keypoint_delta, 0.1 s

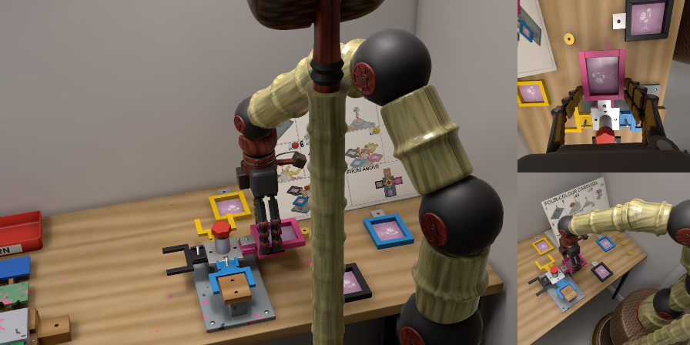R -35 963 1264, 2 100 2, 22 2 -97, 84. Camera 1059, -3 54 84, 100 5 0

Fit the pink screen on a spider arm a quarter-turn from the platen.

R500505499502501492498501510
